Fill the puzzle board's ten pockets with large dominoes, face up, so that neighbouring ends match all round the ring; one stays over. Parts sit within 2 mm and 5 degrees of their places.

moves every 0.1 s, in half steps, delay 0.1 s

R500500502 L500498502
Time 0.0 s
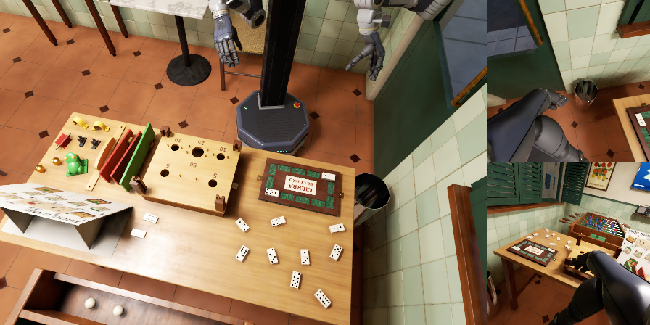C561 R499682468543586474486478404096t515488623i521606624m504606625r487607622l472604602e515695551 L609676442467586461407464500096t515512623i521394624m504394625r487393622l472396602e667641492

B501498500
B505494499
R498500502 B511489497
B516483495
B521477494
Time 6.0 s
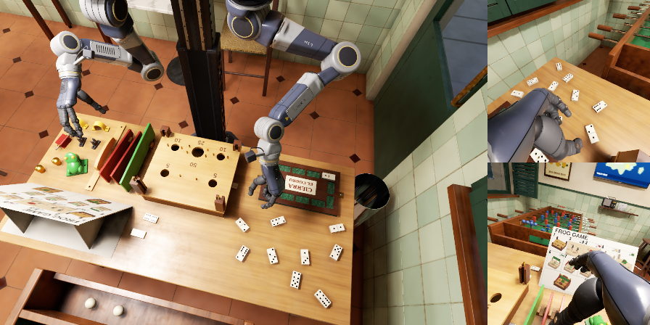C561 R382682387538586467469478407096t515488623i521606624m504606625r487607622l472604602e411695466 L520713332455586477435487575026t515483625i515427625m506456575r490459566l479461560e576644420

L561568484486532498500e507496521
L560570484486532500500e502496502
L558574483486532500500
L551574484488528500500
L542568489490522500500
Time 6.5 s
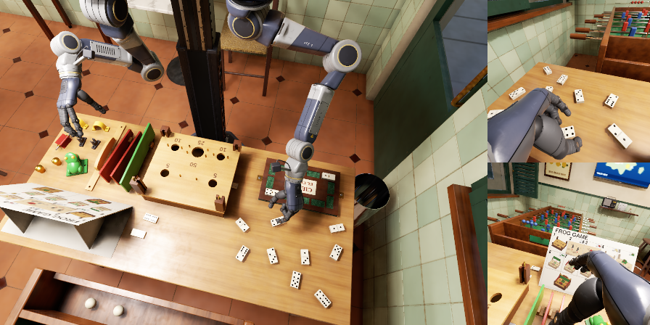C561 R382682387538587467469478407096t515488623i521606624m504606625r487607622l472604602e411695466 L536733328450584481460497592026t515482624i516425625m506456575r490459566l479461560e576643419

L523556494494512499500
L509540497
L502520502498502500500
hold
L500498502
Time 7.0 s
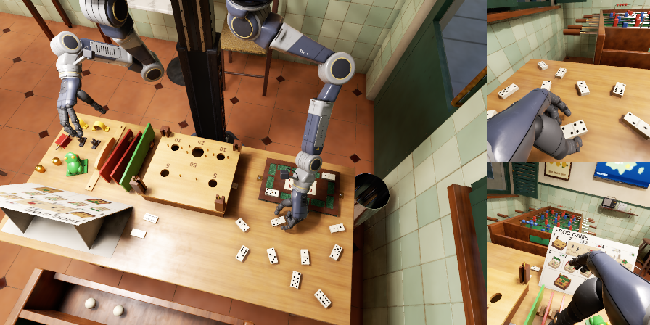C561 R382682387538587467469478407096t515488623i521606624m504606625r487607622l472604602e411695466 L539743327448584482467500594026t515482624i516425625m506456575r490459566l479461560e573649416

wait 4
L498496502
hold
hold
L498500500
L496508499
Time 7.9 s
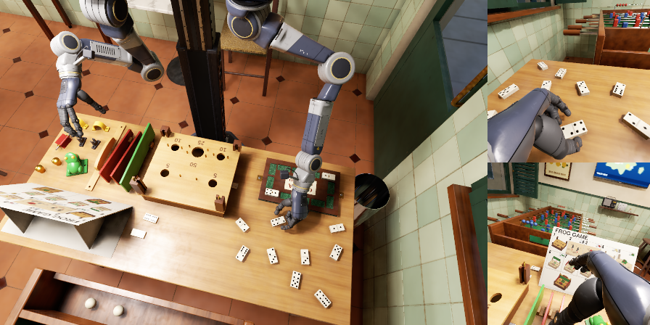C561 R382682387538587467469478407096t515488623i521606624m504606625r487607622l472604602e411695466 L539743327448584482466500594026t515482624i516425625m506456575r490459566l479461560e573649416

L494518499500498500500
L494518501
L498512502
L500506502
L498504502
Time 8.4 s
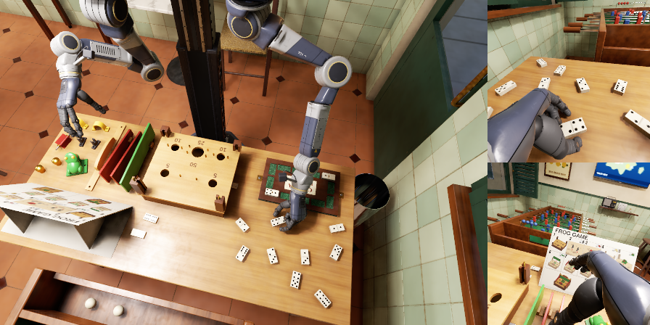C561 R382682387538587467469478407096t515488623i521606624m504606625r487607622l472604602e411695466 L538747326448584481466500594026t515482624i516425625m506456575r490459566l479461560e572652416

L498504502
Lt499500500
hold
Li499500500
L498502502t499496500i500504500
L498498502t499495500
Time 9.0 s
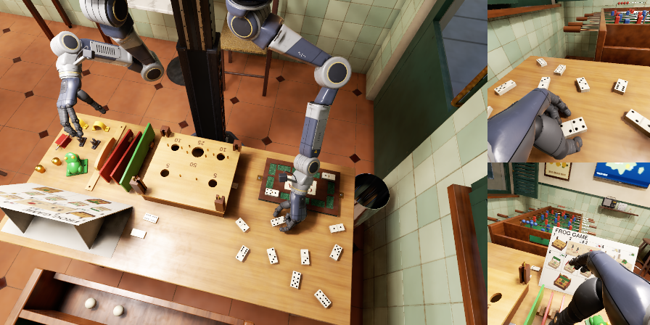C561 R382682387538586467469478407096t515488623i521606624m504606625r487607622l472604602e411695466 L538747326448584481466500594026t516482624i515425625m506456575r490459566l479461560e572652415

L498496502i500505500
L500496502t499495500i499505500
Lt500496500i500505500
Lt500496500i500505500
Lt500495500i500505500
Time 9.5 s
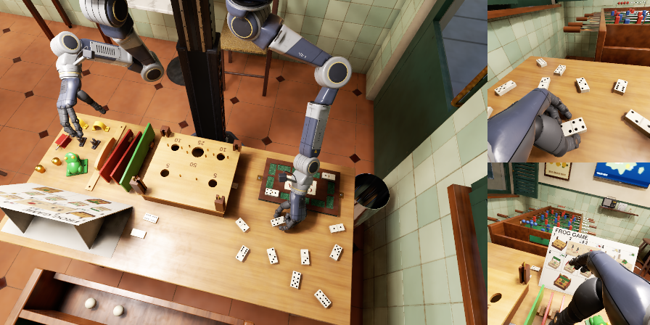C561 R382682387538587467469478407096t515488623i521606624m504606625r487607622l472604602e411695466 L538746326449584481466500594015t515475625i515433625m506457575r490459566l479461560e572652416

Lt500495500i500505500
Lt500495500i500505500
Lt500496499i500505499m500500499r500500499
Lt501490497i502511497m500500497r500500497l500500498
Lt501483495i503517494l500500497
Lt502482494m500500497r500500497
